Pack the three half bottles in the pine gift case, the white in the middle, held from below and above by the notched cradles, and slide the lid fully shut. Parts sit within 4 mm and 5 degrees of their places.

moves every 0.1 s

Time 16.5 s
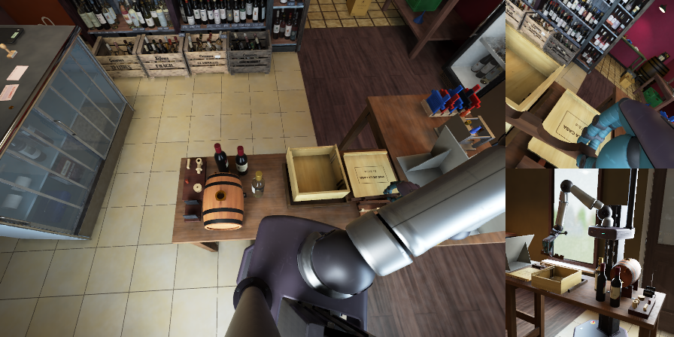C564 R630694316499598520493480598007t515535624i524556626m506557625r489543556l478542551e609567289

R431499530498500499500
R432499530495500499500
R432500530493500498500
R432501531492500497500
R432502530490500496500
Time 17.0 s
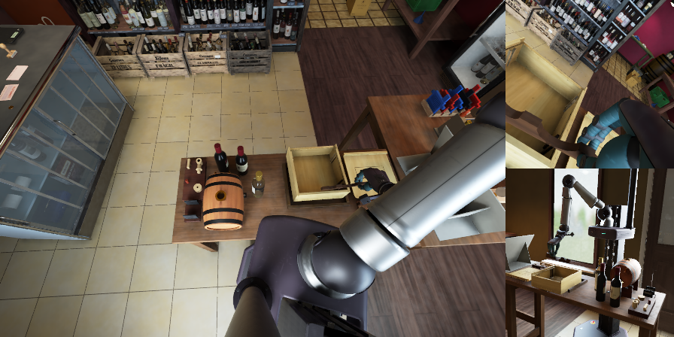C564 R604694328502599514493487599007t515535624i524556626m506557625r489543556l478542551e597561298

R434503528489500495500
R439505525488500495500
R454509519491500495500
R471513511494500496500
R486511505497500497500
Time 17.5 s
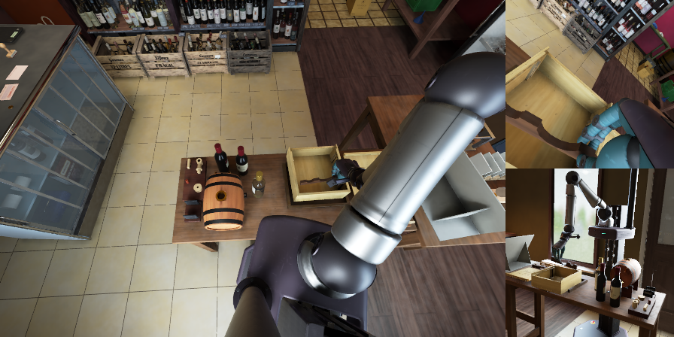C565 R585697336508600501493500600007t515535624i524556626m506557625r489543556l478542551e581558310

R495507501499500498500
hold
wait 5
R501500499
hold
Rt503511497
